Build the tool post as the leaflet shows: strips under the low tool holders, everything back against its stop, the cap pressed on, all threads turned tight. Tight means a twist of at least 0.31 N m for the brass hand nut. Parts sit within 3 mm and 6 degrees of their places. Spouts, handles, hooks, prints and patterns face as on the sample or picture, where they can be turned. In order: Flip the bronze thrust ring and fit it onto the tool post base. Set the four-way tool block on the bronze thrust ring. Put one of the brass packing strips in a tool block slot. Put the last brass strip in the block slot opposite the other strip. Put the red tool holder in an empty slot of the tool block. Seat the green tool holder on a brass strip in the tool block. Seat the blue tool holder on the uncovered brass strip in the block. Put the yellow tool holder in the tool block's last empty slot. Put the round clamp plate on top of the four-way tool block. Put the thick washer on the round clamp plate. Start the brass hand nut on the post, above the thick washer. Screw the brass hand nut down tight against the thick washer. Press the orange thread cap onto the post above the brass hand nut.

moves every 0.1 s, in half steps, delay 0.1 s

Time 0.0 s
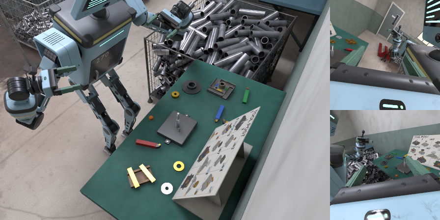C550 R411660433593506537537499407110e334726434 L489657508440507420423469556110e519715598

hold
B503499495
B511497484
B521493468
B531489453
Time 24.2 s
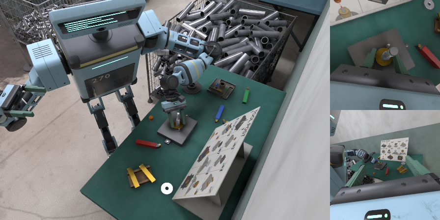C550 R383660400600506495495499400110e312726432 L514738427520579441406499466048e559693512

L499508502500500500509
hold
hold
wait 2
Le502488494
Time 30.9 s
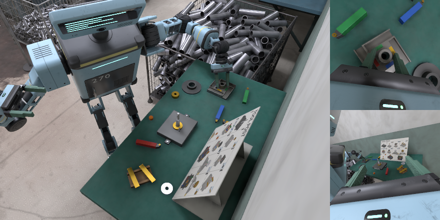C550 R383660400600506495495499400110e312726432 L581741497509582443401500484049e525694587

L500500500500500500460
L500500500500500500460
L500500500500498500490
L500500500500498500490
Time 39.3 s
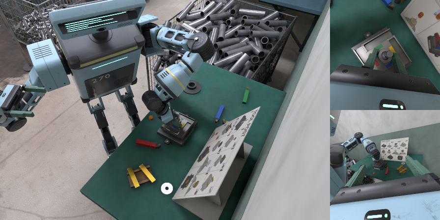C550 R383660400600506495495499400110e312726432 L514733430557582510519499402042e537650465

hold
L500500500
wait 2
R501504490499502502460 L502492501
R500512479499504504460 L502480501
R503522463500508508460 L502460501500502500500
R505528449499512510460 L508446502500504500500
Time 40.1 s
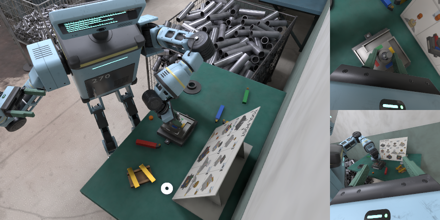C550 R383661397600508494494498400087e312726432 L515731430557582510519499402042e538649466

R512530447499514510460 L523446507501508498500
R520534448500516513500 L540456514501516498500
R533542439501518517500 L560470522501524498500
R544552432502522520500 L575482527501530496500
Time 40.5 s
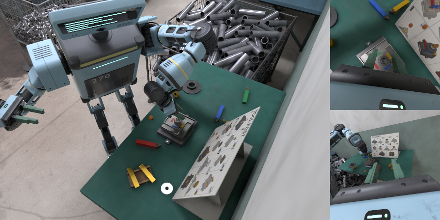C550 R385668386597516484484497401033e310724432 L519720431558581506512499401042e541643473

R555554429502524520500 L583490529500532494500e548494590
R563552431503524518500 L583490529499534496500e550510603
R571550438505522518500 L583488529499536496500e556534619
R575546447505520516500 L579490528499534496500e549550621
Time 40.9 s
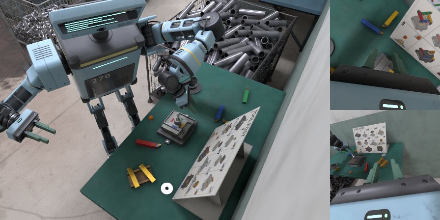C550 R397679371590530469469496405033e306715427 L537717437560580492488499401042e552643493

R557534465503516511500 L560492522499524496500e530542593
R537522482502512507500 L536496513501514498500e515524559
R528514490501508504500e492442477 L522494509501512498500e508520542
R528514492503506505500e492436477 L524496509499510498500e506526544
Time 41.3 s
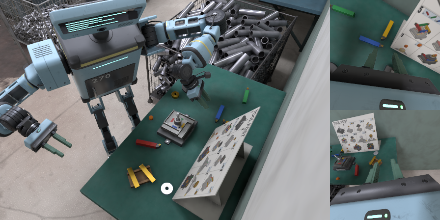C550 R410687363583539460458496409033e304701417 L550715442559578480470499405042e560651514

R529512494503506505500e498438472 L526498510499510498500e509524540
R530514492503506505500e505444470 L526500510501510498500
R530516492503508505500e521484467 L527494508501510498500
R535520494503510505500e545542462 L526494510498510499500
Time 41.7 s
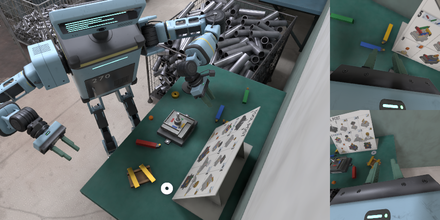C550 R416690361579543457454496411033e303688412 L556715444559577476462500407042e561656523

R547526498504510507500 L526498510498512499500
R551524499504510507500 L527496508499512498500
R559532505507512511500 L525498508501510498500e500526535
R573542516510518514500 L519498508500508500500
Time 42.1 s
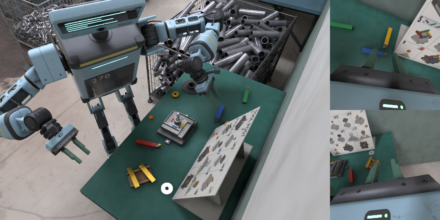C550 R425695360574548452448496415033e316700402 L561714446557576470454499411042e561659532

R577552530512524516500 L513498506
R571558542514528517500 L508498502498502499500
R553562554516528517500
R534564559518530516500e597532492
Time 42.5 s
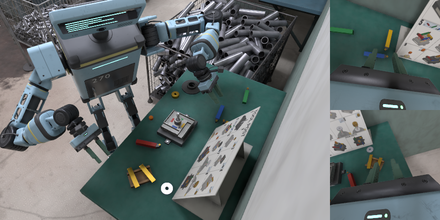C550 R441706365559560446435497424033e342713393 L564713447556576468451499413042e561662537

R517558553517528513500e566512491
R506548542514522510500e539496489
R503536524512514508500e524492491
R510526509511510505500e523492492
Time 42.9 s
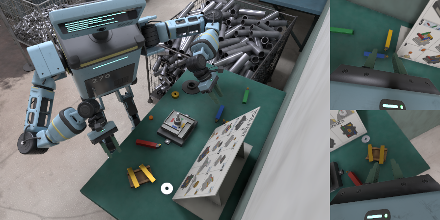C550 R446719376542572444421498438033e357717391 L564713447556576467451499413042e561663537

R524530497511514505500e535488490
R540542491515518507500e548480485
R547550489515518507500e551476484
R540552491513516506500e540476485
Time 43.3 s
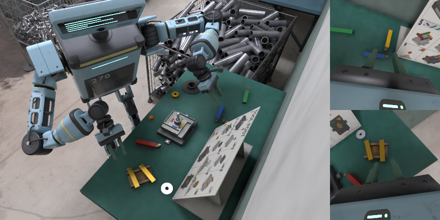C550 R451726377532578447415500447033e365714388 L564713447556576467451499413042e561662537

R525544495510512503500e524482491
R509532497e504488495
R502520501e497494497
R500508500
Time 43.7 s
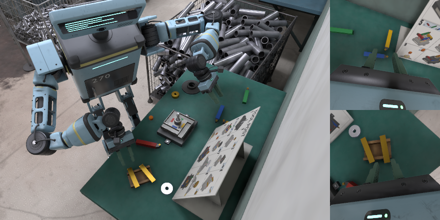C550 R457736375526583450411501455033e370710386 L564713447556576467451499413042e561662537

hold
hold
R498500499
R497508497
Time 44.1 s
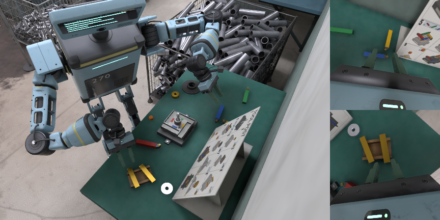C550 R457737375526583450411501455033e370710386 L564713447556576467451499413042e561663537

R497518495500502500500
R497530495
R497536497499502502500
R498532499
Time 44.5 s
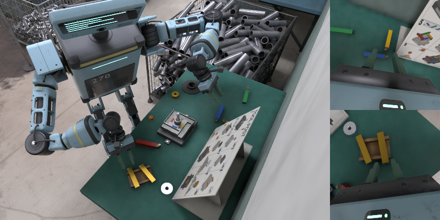C550 R456742374525583450410500456033e369711386 L564713447556576467451499413042e561663537

R500522500
R500512500
hold
hold
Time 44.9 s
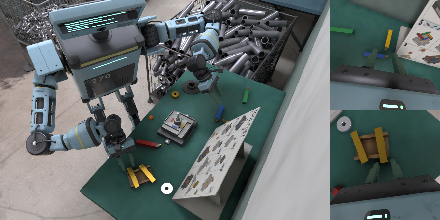C550 R456746374524583449410500457033e368713388 L564713447556576467451499413042e561663537

R500500500500500500467
hold
hold
hold
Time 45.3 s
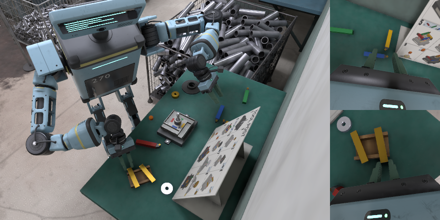C550 R456746374524583449410500457020e368713388 L564713447556576467451499413042e561663537

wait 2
R500490500
R502480501
R505466506500498500500
R509456513500496500500e513470485
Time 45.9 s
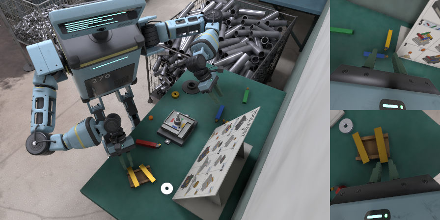C550 R456743374524583450410500456020e369713387 L564713447556576467451499413042e561663537

R520462531500492500500e522464482
R531476549500486500500e533474489
R542486567498482499500e547474491
R551486580498478499500e557478497
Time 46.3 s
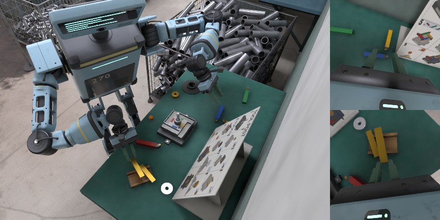C550 R462736382528583452414500449020e374707384 L564713447556576467451499413042e561663537

R555488586500476500500e565478501
R555488586502476501500e568474504
R555488586500476500500e570482511
R555490588501476498500e569494519
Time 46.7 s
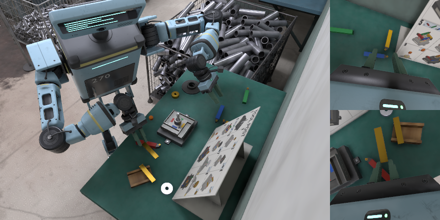C550 R474733401536583457424499435020e387701384 L564713447556576467451499413042e561662537

R555490588501478498500
R553488585500478500500e570482523
R548490577500478500500e563466519
R539492564500482500500e551474518
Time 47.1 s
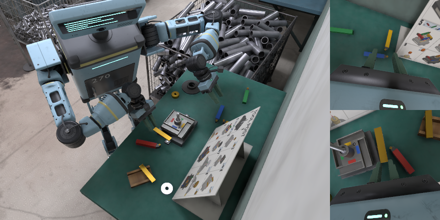C550 R484732418542583463435500424020e403699389 L564713447556576467451499413042e561662537

R528504546500486500500
R518514529500492500500
R510520516501496498500
R503518505
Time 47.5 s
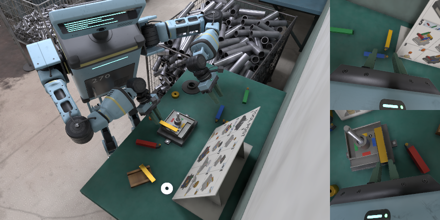C550 R491733429545583468443499418020e412697393 L564713447556576467451499413042e561663537

R500512500
hold
hold
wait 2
R501500498500502500500
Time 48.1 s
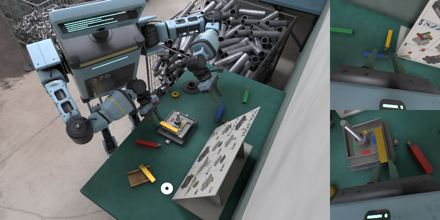C550 R491735429546583468444500417020e411698393 L564713447556576467451499413042e561663537

hold
hold
R500502500
R500504500
R500506500
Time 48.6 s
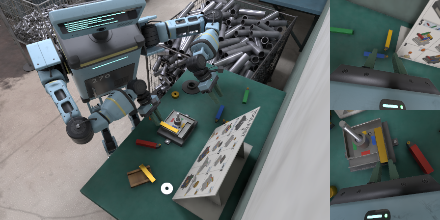C550 R492735429546583468443500418020e412698393 L564713447556576467451499413042e561663537

R499508502
R499512502
R500500500500500500500
R501494498500500500500
